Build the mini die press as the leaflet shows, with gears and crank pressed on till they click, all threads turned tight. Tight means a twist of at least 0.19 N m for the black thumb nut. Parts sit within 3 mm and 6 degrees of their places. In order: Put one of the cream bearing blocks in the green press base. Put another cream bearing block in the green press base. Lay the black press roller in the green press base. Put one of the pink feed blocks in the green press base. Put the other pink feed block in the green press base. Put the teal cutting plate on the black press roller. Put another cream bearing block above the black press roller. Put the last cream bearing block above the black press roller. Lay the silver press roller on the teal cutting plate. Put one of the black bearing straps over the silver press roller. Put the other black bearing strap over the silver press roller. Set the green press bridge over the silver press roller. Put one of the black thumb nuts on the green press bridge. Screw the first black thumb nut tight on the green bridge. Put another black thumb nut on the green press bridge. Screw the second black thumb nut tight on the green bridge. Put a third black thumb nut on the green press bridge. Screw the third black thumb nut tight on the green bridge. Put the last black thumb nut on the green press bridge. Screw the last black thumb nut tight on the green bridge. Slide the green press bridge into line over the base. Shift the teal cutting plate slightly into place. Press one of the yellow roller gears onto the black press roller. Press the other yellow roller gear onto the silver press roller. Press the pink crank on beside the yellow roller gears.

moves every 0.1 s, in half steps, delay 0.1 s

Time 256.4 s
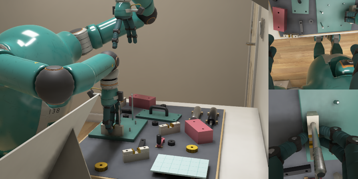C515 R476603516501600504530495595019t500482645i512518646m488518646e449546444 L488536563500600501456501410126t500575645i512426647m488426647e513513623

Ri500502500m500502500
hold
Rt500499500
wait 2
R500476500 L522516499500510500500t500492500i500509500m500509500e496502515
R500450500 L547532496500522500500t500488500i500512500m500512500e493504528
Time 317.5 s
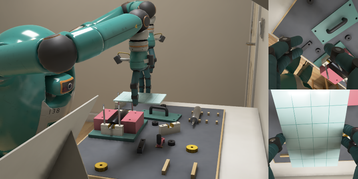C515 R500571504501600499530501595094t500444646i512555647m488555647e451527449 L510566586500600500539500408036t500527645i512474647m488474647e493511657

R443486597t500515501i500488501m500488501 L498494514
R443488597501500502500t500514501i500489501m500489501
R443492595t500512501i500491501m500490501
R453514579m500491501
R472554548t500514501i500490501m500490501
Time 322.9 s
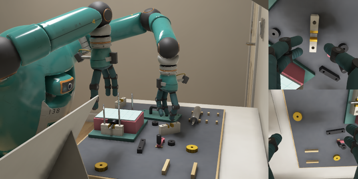C515 R474565476500600500530500595110t500436646i512563647m488563647e421524426 L525595523499600501539501408036t500527645i512474647m488474647e517518594

hold
R500500500
hold
L500502500
L505516502500502500500e500500500
L509534505
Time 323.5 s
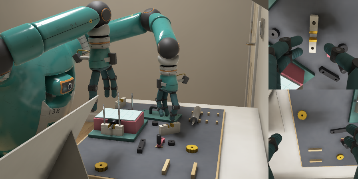C515 R474564474500600499530501595110t500436646i512563647m488563647e420524426 L525596523499600500539500408036t500527645i512474647m488474647e517518595

L508540503
L505538502
L503532501
L500528500
L500516500
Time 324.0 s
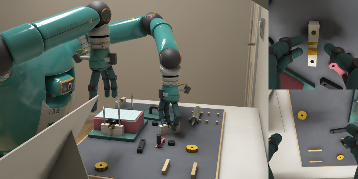C515 R474564474500600499530501595110t500436646i512563647m488563647e420524426 L527605524499600500538501408036t500527645i512474647m488474647e518522594

L500506500
L500500500499500498500
Lt500497501i500504500m500505500
Lt500496501i500505500
Lt500496500i500505500m500505500
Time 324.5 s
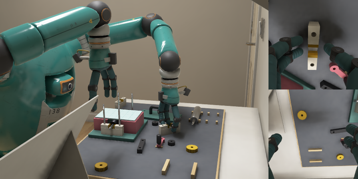C515 R474564474500600499530501595110t500436646i512563647m488563647e420524426 L527607524500600500538500408031t500525646i512477647m488477647e518523594

Lt500494500i500505500m500505500
Lt500494500i500505500m500505500
Lt500495500i500505500m500505500
Lt500495500i500505500m500505500
Lt500495500i500505500m500505500
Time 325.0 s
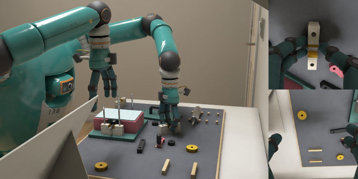C515 R474564474500600499530501595110t500436646i512563647m488563647e420524426 L527607524500600500538500408017t500518646i512484647m488484647e518523594

Lt500495500i500505500m500506500
Lt500499500i500501500m500501500
Lt500491496i500506497m500506497
Lt500483492i500512495m500512494
Lt500478489i500516493m500517493
Lm500516493
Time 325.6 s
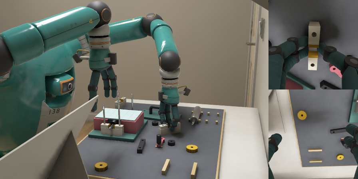C515 R474565474500600499530501595110t500436646i512563647m488563647e420524426 L527607524500600500538500408011t500514645i512486646m488487646e518523594

Li500516493
Lm500517493
hold
L500496500
L500476500
L500448500
L499422498
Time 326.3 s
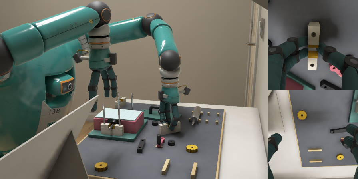C515 R474565474500600499530501595110t500436646i512563647m488563647e420524426 L527605524500600500538500408010t500514645i512486646m488487646e518522594

L500404500
L498396501
L494396505501502502500e484450512
L476410520501512502500e483452525
L458432537503524501500
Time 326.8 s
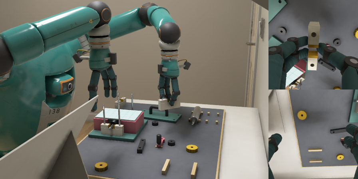C515 R474564474500600499530501595110t500436646i512563647m488563647e420524426 L526580524500600500538500407010t500514645i512486646m488487646e515511597

L443462553503532501500
L436484558502534499500
L433500560503536501500
L432500558503536501500
L433500560503536501500e489490552
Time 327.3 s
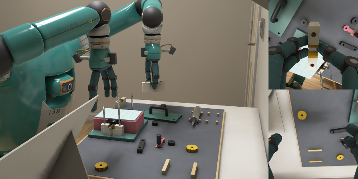C515 R474564474500600499530501595110t500436646i512563647m488563647e420525426 L510571539500600502507502400010t500514645i512486646m488487646e512505614

L433500560503536501500e486488551
L433500560503536501500
L436502558503534503500
L450500545503528501500
L466500531501520502500
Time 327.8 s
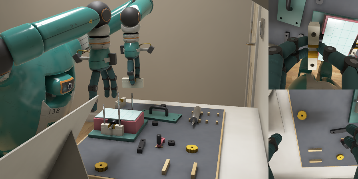C515 R474565474500600499530501595110t500436646i512563647m488563647e420524426 L492571555501600503475503403010t500514645i512486646m488487646e508503626

L481500516501510502500
hold
hold
hold
L494508483
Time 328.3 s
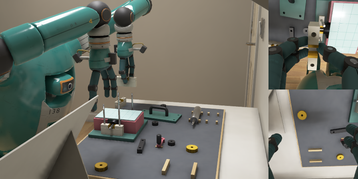C515 R474565474500600499530501595110t500436646i512563647m488563647e420524426 L489571558501600504468504405010t500514645i512486646m488487646e508503628

L489518467499500498500
L492522473
L497522488
L499522498500500500500e503502492
L500518500
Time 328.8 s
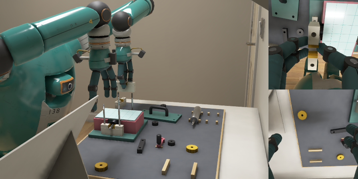C515 R474565474500600499530501595110t500436646i512563647m488563647e420524426 L487576553502600503468504405010t500514645i512486646m488487646e510504621

L500510500
hold
hold
hold
L500508500
L500518500
